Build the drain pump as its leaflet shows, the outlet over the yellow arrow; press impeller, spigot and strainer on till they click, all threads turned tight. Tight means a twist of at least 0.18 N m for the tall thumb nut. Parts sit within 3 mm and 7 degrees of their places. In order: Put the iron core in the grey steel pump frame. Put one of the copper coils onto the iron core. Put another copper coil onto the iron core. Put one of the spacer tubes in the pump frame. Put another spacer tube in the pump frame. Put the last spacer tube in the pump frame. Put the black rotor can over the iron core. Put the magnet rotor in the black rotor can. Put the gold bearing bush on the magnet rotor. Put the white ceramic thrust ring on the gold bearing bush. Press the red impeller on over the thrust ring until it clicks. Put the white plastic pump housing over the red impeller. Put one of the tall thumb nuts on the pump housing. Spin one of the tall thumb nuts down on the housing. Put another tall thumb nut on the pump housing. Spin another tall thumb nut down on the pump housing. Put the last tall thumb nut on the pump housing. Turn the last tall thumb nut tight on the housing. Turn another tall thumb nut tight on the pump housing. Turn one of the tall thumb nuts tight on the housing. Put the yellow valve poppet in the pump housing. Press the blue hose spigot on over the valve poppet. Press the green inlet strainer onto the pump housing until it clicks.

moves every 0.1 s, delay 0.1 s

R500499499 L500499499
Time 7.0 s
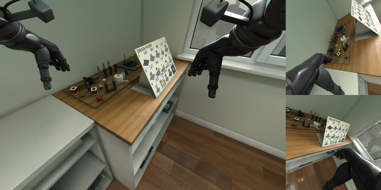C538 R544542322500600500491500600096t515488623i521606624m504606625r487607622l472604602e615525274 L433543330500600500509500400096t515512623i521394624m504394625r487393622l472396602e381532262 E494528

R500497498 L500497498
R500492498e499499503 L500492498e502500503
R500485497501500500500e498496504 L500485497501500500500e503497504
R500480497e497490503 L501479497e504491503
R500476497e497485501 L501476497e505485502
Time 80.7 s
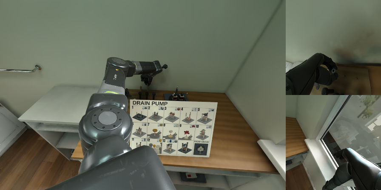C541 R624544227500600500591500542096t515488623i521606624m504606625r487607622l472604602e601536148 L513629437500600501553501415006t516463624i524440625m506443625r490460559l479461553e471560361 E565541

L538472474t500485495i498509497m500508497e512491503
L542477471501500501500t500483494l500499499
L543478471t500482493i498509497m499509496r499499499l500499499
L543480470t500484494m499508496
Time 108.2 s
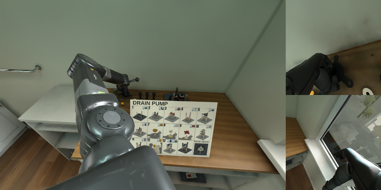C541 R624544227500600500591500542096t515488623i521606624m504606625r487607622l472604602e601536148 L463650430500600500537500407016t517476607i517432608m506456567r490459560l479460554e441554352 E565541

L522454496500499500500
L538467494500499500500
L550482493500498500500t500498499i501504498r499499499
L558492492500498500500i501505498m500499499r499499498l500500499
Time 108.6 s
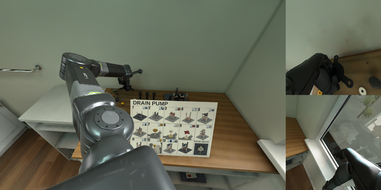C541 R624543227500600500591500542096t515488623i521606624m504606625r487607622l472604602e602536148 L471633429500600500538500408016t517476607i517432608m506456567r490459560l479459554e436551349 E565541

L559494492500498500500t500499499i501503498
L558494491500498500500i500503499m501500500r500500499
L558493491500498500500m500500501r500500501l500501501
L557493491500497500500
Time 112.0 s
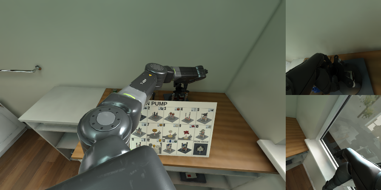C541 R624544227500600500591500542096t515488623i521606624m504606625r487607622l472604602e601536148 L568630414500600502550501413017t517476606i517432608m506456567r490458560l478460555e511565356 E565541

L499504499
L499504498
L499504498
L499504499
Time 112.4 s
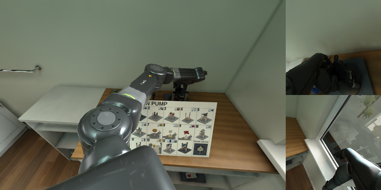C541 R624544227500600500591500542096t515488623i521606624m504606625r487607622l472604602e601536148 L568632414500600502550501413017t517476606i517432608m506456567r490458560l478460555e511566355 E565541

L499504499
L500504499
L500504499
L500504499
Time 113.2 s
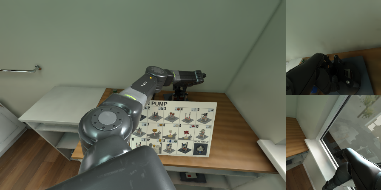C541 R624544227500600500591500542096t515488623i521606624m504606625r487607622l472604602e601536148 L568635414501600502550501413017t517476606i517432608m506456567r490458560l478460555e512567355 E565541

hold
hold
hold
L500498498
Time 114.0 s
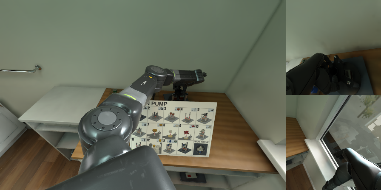C541 R624544227500600500591500542096t515488623i521606624m504606625r487607622l472604602e601536148 L568634414501600502550501413017t517476606i517432608m506456567r490458560l478460555e512567355 E565541

L500500499
L500502499
L500504499
L500505499
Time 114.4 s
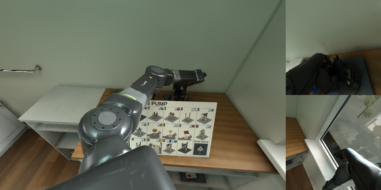C541 R624544227500600500591500542096t515488623i521606624m504606625r487607622l472604602e601536148 L569635414501600502550501413017t517476606i517432608m506456567r490458560l478460555e513568355 E565541

L499505498
L500503498
hold
L500498499t499499500i501504499
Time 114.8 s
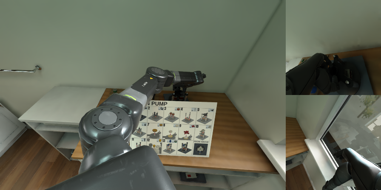C541 R624544227500600500591500542096t515488623i521606624m504606625r487607622l472604602e601536148 L569637414501600502550501413016t517475606i517432608m506456567r490458560l478460555e513569355 E565541

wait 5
Li501503499
Lt500499500i500501500
Lt500501500i500499500
Lt500502500i500498500
Lt500503500i500498500
Lt500503500i500498500
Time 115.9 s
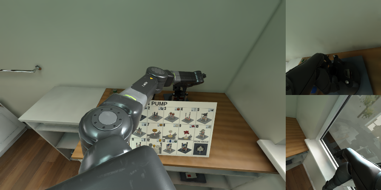C541 R624544227500600500591500542096t515488623i521606624m504606625r487607622l472604602e601536148 L569637414501600502550501413020t516477607i517430608m506456567r490458560l478460555e513569354 E565541

Lt499505500i499494500m500500502r500500502l500500501
L499499499i499493500m500501504l500500502
Lt500502500m500501505
Li499496500m500500504r500500502l501500502
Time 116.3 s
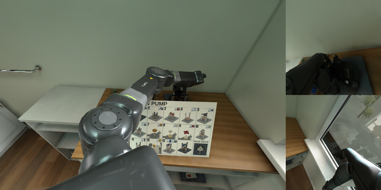C541 R624544227500600500591500542096t515488623i521606624m504606625r487607622l472604602e601536148 L569637414501600502550501413027t516482607i517424608m506457571r490458562l478460556e513569354 E565541

L498494499m500500503r500500502
L496480499r500500502l500500502
L489470500500502500500i500501500r500500502l500500502
L472477500500509500500i500503500
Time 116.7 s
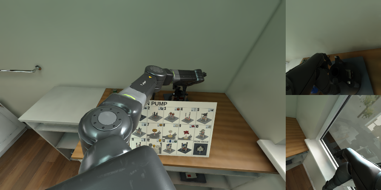C541 R624544227500600500591500542096t515488623i521606624m504606625r487607622l472604602e600536148 L567631414501600502549501413028t516482607i516422608m506457574r490458564l478460558e509566356 E565541

L455490499500515501500r500501501
L445500499500518501500r500501501l501501501
L444502499499518500500
L445503499499518500500
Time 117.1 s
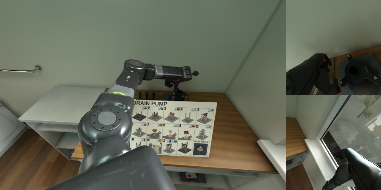C541 R624544227500600500591500542096t515488623i521606624m504606625r487607622l472604602e601536148 L548629414500600502528502404026t516482607i516424608m506457574r490459566l479461560e483562362 E565541

L446503499499518500500
L445503499500519500500
L444502499500518500500
L444502499500518500500
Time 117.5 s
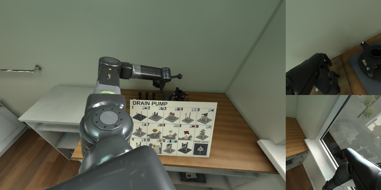C541 R624544227500600500591500542096t515488623i521606624m504606625r487607622l472604602e601536148 L530631415500600502506502400026t516482607i516424608m506457574r490460566l479461560e464559360 E565541

L444502499499518500500
L445502499499518500500e452486478
L445502500500518500500e457488477
L445503500500518500500
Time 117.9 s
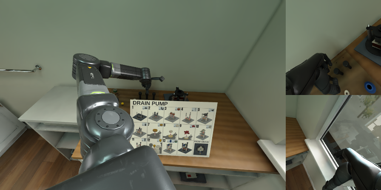C541 R624544227500600500591500542096t515488623i521606624m504606625r487607622l472604602e601536148 L505632415500600501478501402026t516482607i516424608m506457574r490460566l479461560e439552351 E565541

L446503499499518500500
L446504499499518500500
L448502500500518500500
L453501501501516500500e483491484
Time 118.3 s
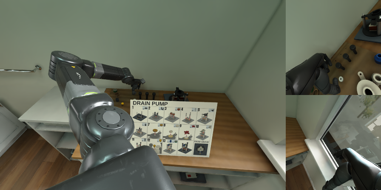C541 R624544227500600500591500542096t515488623i521606624m504606625r487607622l472604602e601536148 L484634415500600500455500411026t516482607i516424608m506457574r490460566l479461560e428546342 E565541

L458500501501514501500e482505484
L460501500500513501500e479521482
L457502500499515500500
L453503499499517500500
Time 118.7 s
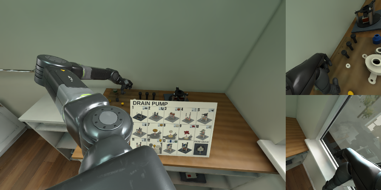C541 R624544227500600500591500542096t515488623i521606624m504606625r487607622l472604602e601536148 L466635416500600500440500420026t516482607i516424608m506457574r490460566l479461560e420552335 E565541

L453503499500518500500
L457505498500516500500
L471512499500511500500
L486517499500506501500
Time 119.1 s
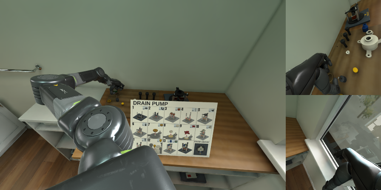C541 R624544227500600500591500542096t515488623i521606624m504606625r487607622l472604602e602536148 L450638415501600500425500434026t516482607i516424608m506457574r490460566l479461560e417564330 E565541

L496512500
hold
hold
hold
hold
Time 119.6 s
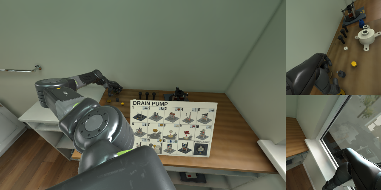C541 R624544227500600500591500542096t515488623i521606624m504606625r487607622l472604602e602536148 L448642415500600500423500436026t516482607i516424608m506457574r490460566l479461560e418566331 E565541

hold
L502499500
L503500500
hold
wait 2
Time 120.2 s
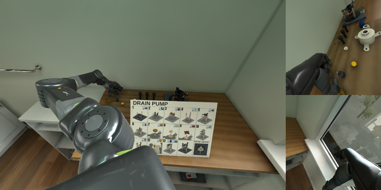C541 R624544227500600500591500542096t515488623i521606624m504606625r487607622l472604602e602536148 L449642416500600500423500436026t516482607i516424608m506457574r490460566l479461560e418567331 E565541

L501503499t500497500i500504500
L501508499t501495500i501505500
L501512500i501505500
L501512500i501505500
L501512500
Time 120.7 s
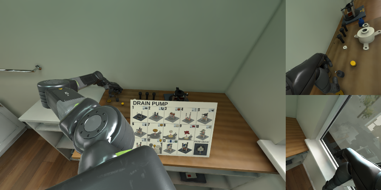C541 R624544227500600500591500542096t515488623i521606624m504606625r487607622l472604602e602536148 L449646416500600500423500436019t517477607i517430608m506457574r490460566l479461560e419569332 E565541

L501510499
L501506499t500497500i500501500
L501502499
Lt500499500
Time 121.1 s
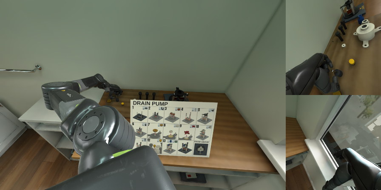C541 R624544227500600500591500542096t515488623i521606624m504606625r487607622l472604602e602536148 L449650415500600500423500436015t517475607i517433608m506457574r490460566l479461560e420571332 E565541

Lt500500499i500503499r500500499l500500499
Lt500499500i500501500r500500501
Lt500496500i500505500
Lt500496500r500500501
Lt501496500i501505500
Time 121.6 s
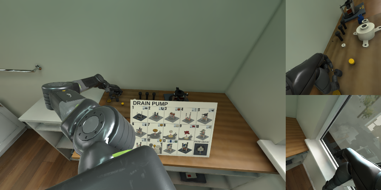C541 R624544227500600500591500542096t515488623i521606624m504606625r487607622l472604602e602536148 L449650415500600500423500436011t517472607i518436608m506457574r490460566l479461559e420571332 E565541

Li501505500
Lt500497500i500505500
Li501505500
Lt500497500i501505500
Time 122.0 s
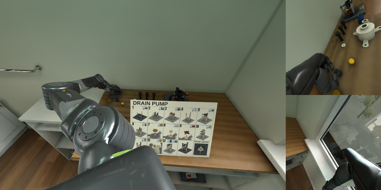C541 R624544227500600500591500542096t515488623i521606624m504606625r487607622l472604602e602536148 L449650416500600500423500436005t518469607i518441608m506457574r490460566l479461559e420571332 E565541

Lt500497500i501505500
Lt500496500i500505500
Li500504500
Lt500501499i500501499
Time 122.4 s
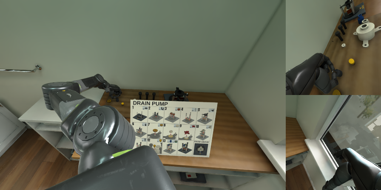C541 R624544227500600500591500542096t515488623i521606624m504606625r487607622l472604602e602536148 L449650416500600500423500436000t518465607i519446608m506457574r490460566l479461559e420571332 E565541

Lt500499498i500503498m500500499r500500498
Lt501497497i501504497m500500497r500500497l501500497
hold
Lt501496499i501504498m500500497r500500497
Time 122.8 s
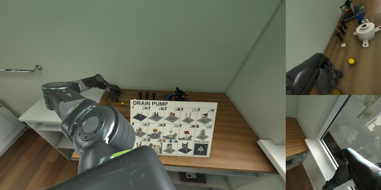C541 R624544227500600500591500542096t515488623i521606624m504606625r487607622l472604602e602536148 L449650415500600500423500436000t518465606i519448608m506457572r490460564l479461558e420571332 E565541

Lt500496499m500500497r500500497l501500497
L502489499m500500497
L502473499m500500497r500500497
L512463499m500500497r500500497l500499499
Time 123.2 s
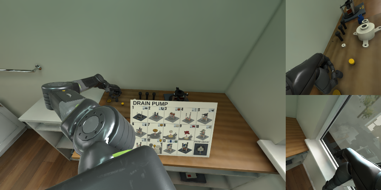C541 R624544227500600500591500542096t515488623i521606624m504606625r487607622l472604602e602536148 L449649415500600500423500436000t518464606i519448608m506457569r490460561l479461555e419571332 E565541

L529465499
L546474500
L555483500m500499498r500499499l500499499
L558488500
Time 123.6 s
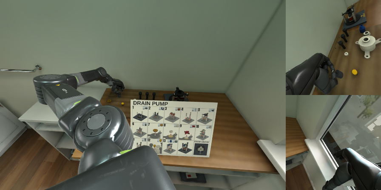C541 R624544227500600500591500542096t515488623i521606624m504606625r487607622l472604602e602536148 L461635416500600500423500436000t517464606i519448608m506457566r490460559l479460553e420560334 E565541

L558490500
L557489500r499499499l500499499
L557489499501500499500
L558489499
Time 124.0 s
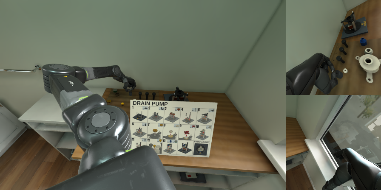C541 R624544227500600500591500542096t515488623i521606624m504606625r487607622l472604602e601536148 L483632416500600500423499436000t517464606i519448608m506456564r490459558l479459552e426555341 E565541

L558489499
L557489499
L557489499
L557489499
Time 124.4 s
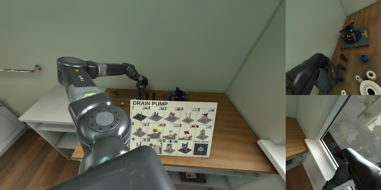C541 R624544227500600500591500542096t515488623i521606624m504606625r487607622l472604602e601536148 L503628416500600500423500436000t517464606i519448608m506456564r490458557l478459552e434553347 E565541

L557489499
L557489499500500500500
L557489499
L557489499
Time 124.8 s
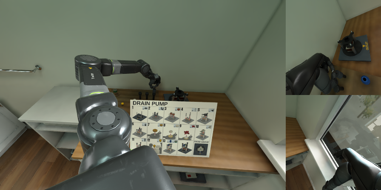C541 R624544227500600500591500542096t515488623i521606624m504606625r487607622l472604602e601536148 L528624415500600500423500436000t517464606i519448608m506456564r490458557l478459552e450556356 E565541

L556488500
L557488499e545502513
L556489499e547500510
L554489499e548497508
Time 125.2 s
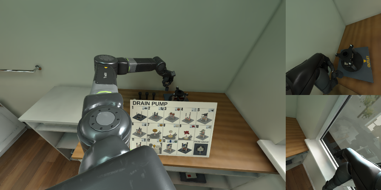C541 R624544227500600500591500542096t515488623i521606624m504606625r487607622l472604602e601536148 L550621415500600500423500436000t517464606i519448608m506456564r490458557l478459552e468557361 E565541

L549491499e545499504
L538497499
L522508498
L508513498
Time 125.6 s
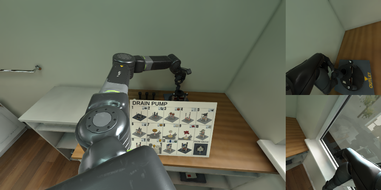C541 R624544227500600500591500542096t515488623i521606624m504606625r487607622l472604602e601536148 L568619415500600500423500436000t517464606i519448608m506456564r490458557l478459552e482557362 E565541

L501508499
hold
hold
hold
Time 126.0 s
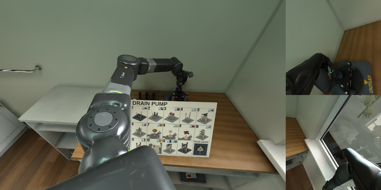C541 R624544227500600500591500542096t515488623i521606624m504606625r487607622l472604602e601536148 L569622416500600500423500436000t517464606i519448608m506456564r490458557l478459552e483558362 E565541

L500498498
hold
L499498498
L498497498
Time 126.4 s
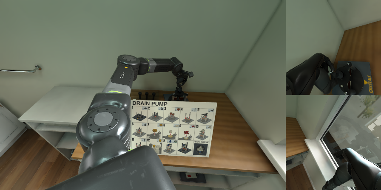C541 R624544227500600500591500542096t515488623i521606624m504606625r487607622l472604602e601536148 L569622415500600500423500436000t517464606i519448608m506456564r490458557l478459552e483558362 E565541

hold
hold
L499498498
hold
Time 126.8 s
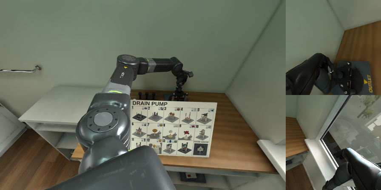C541 R624544227500600500591500542096t515488623i521606624m504606625r487607622l472604602e601536148 L569622415500600500423500436000t517464606i519448608m506456564r490458557l478459552e483558362 E565541

L499499499
L500501501501500497500
L501502502502500494500
L500501501502500495500
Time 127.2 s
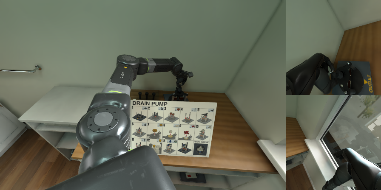C541 R624544227500600500591500542096t515488623i521606624m504606625r487607622l472604602e601536148 L569622415501600501423501436000t517464606i519448608m506456564r490458557l478459552e483558362 E565541

hold
hold
hold
hold
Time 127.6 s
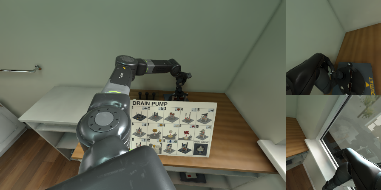C541 R624544227500600500591500542096t515488623i521606624m504606625r487607622l472604602e601536148 L569623416506600502423506436000t517464606i519448608m506456564r490458557l478459552e481559362 E565541

L500499498
L500501499
L500503499
L499504499
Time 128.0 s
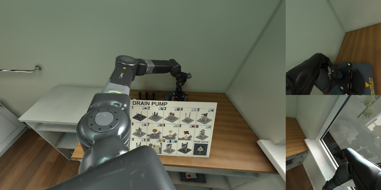C541 R624544227500600500591500542096t515488623i521606624m504606625r487607622l472604602e601536148 L570623416506600502423506436000t517464606i519448608m506456564r490458557l478459552e481559362 E565541

L499504498
L499504498
L500504499t501497499r500499500
L500503499
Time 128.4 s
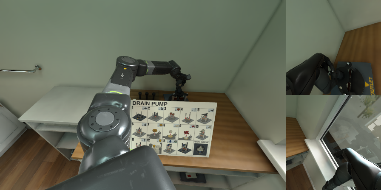C541 R624544227500600500591500542096t515488623i521606624m504606625r487607622l472604602e601536148 L569626416506600502423506436000t517464606i519448608m506456564r490458557l478459552e482560362 E565541

L500501499
hold
hold
hold
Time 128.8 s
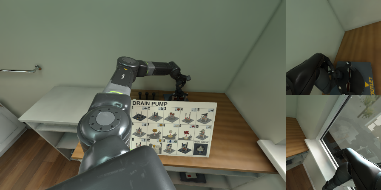C541 R624544227500600500591500542096t515488623i521606624m504606625r487607622l472604602e601536148 L570627416506600502423506436000t518465606i519448608m506456564r490458557l478459552e482560362 E565541

L499503498
L499508498
L499513499
L499513499
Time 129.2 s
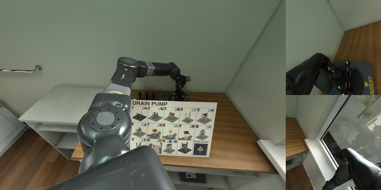C541 R624544227500600500591500542096t515488623i521606624m504606625r487607622l472604602e601536148 L569630416505600502423506436000t518465606i519448608m506456564r490458557l478459552e483561362 E565541

L500511498
L500508498
hold
hold
